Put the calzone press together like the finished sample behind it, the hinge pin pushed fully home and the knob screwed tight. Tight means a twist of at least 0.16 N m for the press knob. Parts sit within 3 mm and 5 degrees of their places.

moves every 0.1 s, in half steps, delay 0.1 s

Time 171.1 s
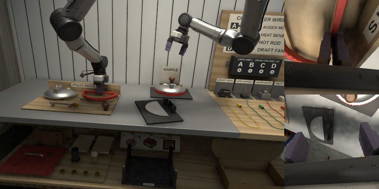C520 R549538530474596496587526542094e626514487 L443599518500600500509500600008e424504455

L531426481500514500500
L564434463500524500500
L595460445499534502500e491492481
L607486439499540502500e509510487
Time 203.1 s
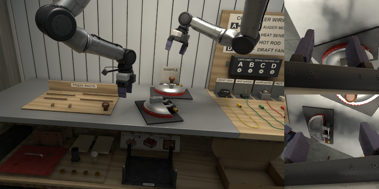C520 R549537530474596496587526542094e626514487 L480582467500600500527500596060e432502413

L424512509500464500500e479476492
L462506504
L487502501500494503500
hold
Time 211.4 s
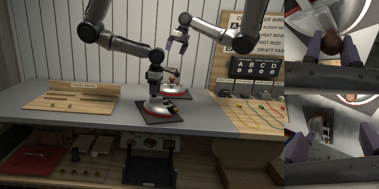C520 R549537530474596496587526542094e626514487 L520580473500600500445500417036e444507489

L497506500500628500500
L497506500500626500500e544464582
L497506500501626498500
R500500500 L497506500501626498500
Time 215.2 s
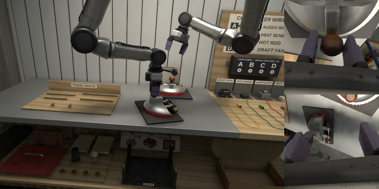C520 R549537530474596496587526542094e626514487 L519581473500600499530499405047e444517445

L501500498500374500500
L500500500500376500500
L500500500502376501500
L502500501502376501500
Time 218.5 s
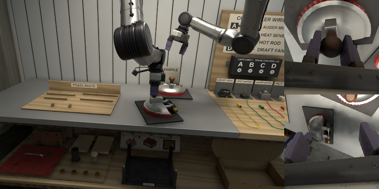C520 R549537530474596496587526542094e626514487 L519581473500600500509500600037e495512399

L499498502500598500500e400524538
L500498500500616500500
L500498500501624498500
L500498500498624499500e394516574
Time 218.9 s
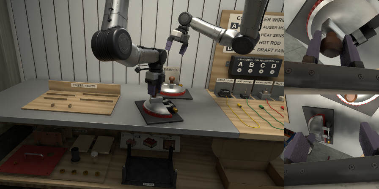C520 R549537530474596496587526542094e626514487 L519581473499600500572500569037e477516406

L500498500498626499500
L499498502500626500500
L498498499500626500500
L498498499500626500500
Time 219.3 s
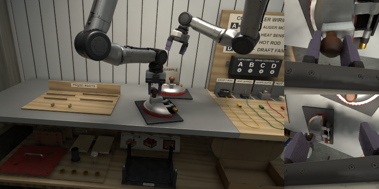C520 R549537530474596496587526542094e626514487 L519581473500600500599500486037e458519422

L497496500500626500500
L497496500500626500500
L497496500500624500500
L497496500500624500500
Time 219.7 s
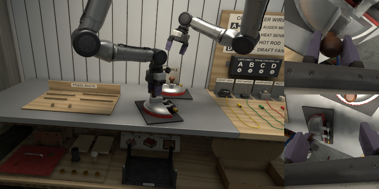C520 R549537530474596496587526542094e626514487 L520581473500600500541500409037e445518444

L496496502500624500500e473484594
L496496502500626500500
L495498504500626500500
L496496502500626500500
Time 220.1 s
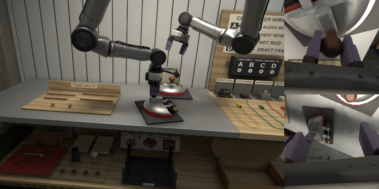C520 R549537530474596496587526542094e626514487 L520581473501600500464500407037e441515458

L496498502502626501500
L496498502502626501500
L498496503502626501500
L498496503500626500500
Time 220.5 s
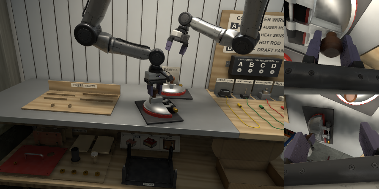C520 R549537530474596496587526542094e626514487 L519581473501600500405501470037e441511475

L498498503500626500500
L500498503502626501500
L500498503502626501500
L500496503500626500500
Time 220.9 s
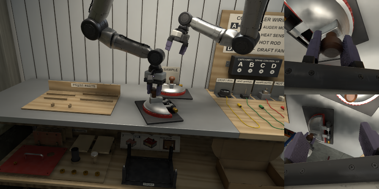C520 R549537530474596496587526542094e626514487 L519581473500600500424500565037e446504495

L502496501500626500500
L502496501500624500500
L502498501500608500500
L500498500500588500510
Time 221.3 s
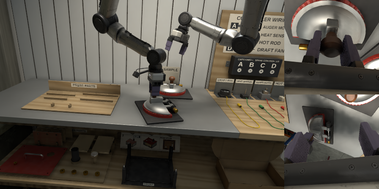C520 R549537530474596496587526542094e626514487 L519581473500600500491500600037e454499508

L500498500500552500500
L500496500500520500500
hold
hold
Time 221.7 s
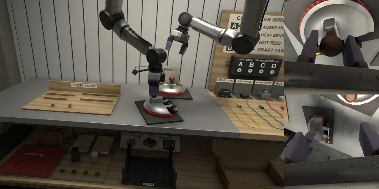C520 R549537530474596496587526542094e626514487 L519581473500600500522500597047e461494515

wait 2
L500502500
hold
L501502498
hold
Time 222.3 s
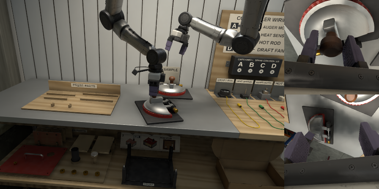C520 R549537530474596496587526542094e626514487 L519581473500600500522500598047e462495515

hold
hold
L500500500500466500500
L500500500500430500500
L498500499500402500500
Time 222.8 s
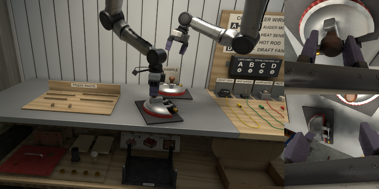C520 R549537530474596496587526542094e626514487 L519581473500600500514500599047e460495514

L500500500500386500500
L500500500500376500500
L500500500500376500500
L499500502502374501500
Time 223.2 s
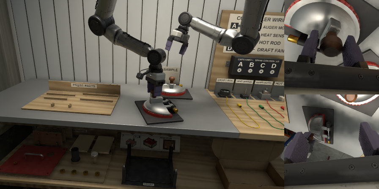C520 R549537530474596496587526542094e626514487 L519581473500600499440500580047e449502500

L500500500502376501500
L500500500500376500500
L500500500501376498500
L500500500502376501500
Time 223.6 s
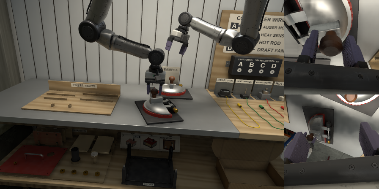C520 R549537530474596496587526542094e626514487 L519581473500600499400500503047e442509484

L501500498502374501500
L500502500500374500500
L498502499500376500500
L500500500500376500500
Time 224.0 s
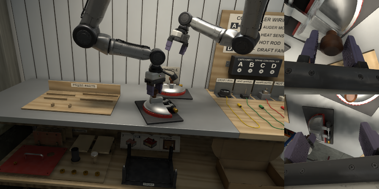C520 R549537530474596496587526542094e626514487 L519581473500600499445499417047e440514463

L503500500502376501500
L502500501502376501500
L500500500500376500500
L500500500500376500500
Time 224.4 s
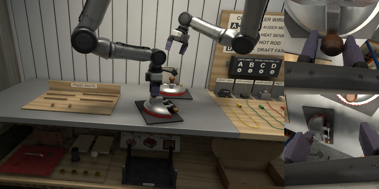C520 R549537530474596496587526542094e626514487 L519581473500600499531499405047e444518445

L501500498502376501500
L501500498502376501500
L500500500502374501500
L500500500500374500500
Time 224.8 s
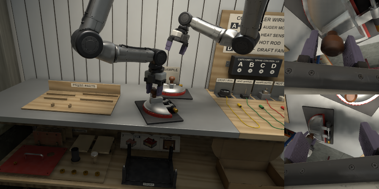C520 R549537530474596495587526542094e626514487 L519581473500600500594500465047e454519426

L501500498500376500500
L502498501502376501500e585492421
L502498501502376501500
L502500501502376501500
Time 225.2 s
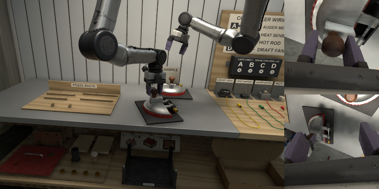C520 R549537530474596495587526542094e626514487 L519581473500600499591500542047e467518413

L503500500500380500500e610478442
L503500502500394500500
L500498503502412501484
L502500501502448501500
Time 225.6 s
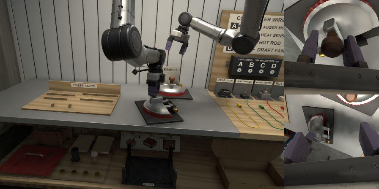C520 R549537530474596496587526542094e626514487 L519581473500600499521501598047e493513399

hold
hold
hold
hold
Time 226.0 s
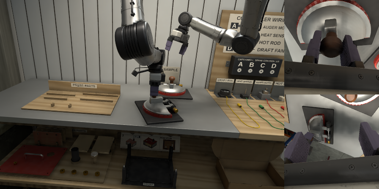C520 R549537530474596496587526542094e626514487 L519581473500600500506500600037e496512398

L500498500500500500493
L500498500500500500504
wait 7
L502496501
hold
hold
hold
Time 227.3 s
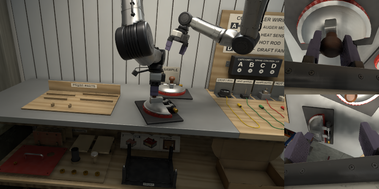C520 R549537530474596496587526542094e626514487 L519581473500600499506501600037e496512398

L500498500501534498500e458510509
L500498500501570498500
L496498502500600500500
L500498500500614500500e389524553
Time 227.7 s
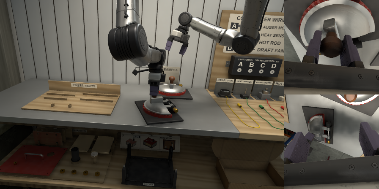C520 R549537530474596496587526542094e626514487 L519581473500600500529500596037e488514400

L500498500500624500500
L498498499500626500500
L500500500500626500500
L500498500498626499500
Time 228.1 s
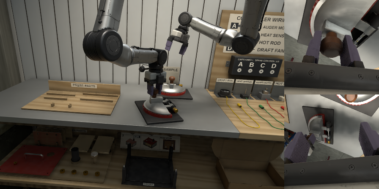C520 R549537530474596496587526542094e626514487 L519581473499600500591500541037e467518413

L498498499498626499500e420502592
L497498500500626500500
L497498500500626500500
L497498500500626500500
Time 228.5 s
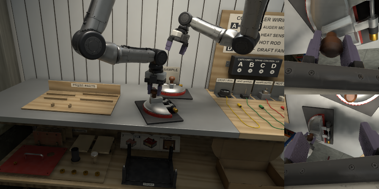C520 R549537530474596496587526542094e626514487 L519581473500600500589500454037e451519431

L497498500500626500500
L494498501500626500500
L494498501500626500500
L496498502500624500500
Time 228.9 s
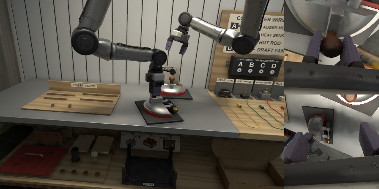C520 R549537530474596496587525542094e626514487 L520581473501600500508500400037e442516453

L495498504500624503500
L495498504502626501500
L496498502500626500500
L496498502500626500500
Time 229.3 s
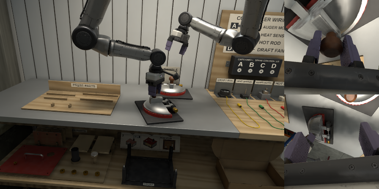C520 R549537530474596496587526542094e626514487 L519582473500600500435500424037e441514466

L498498503500626500500
L498498503502626501500
L498498503502626501500
L499498504500626500500
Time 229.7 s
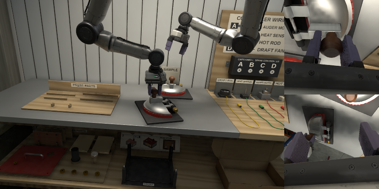C520 R549537530474596496587526542094e626514487 L519582473500600500401500514037e443508486

L500498503500626500500
L500498503500626500500
L502498501500626500500
L502498501500622500500
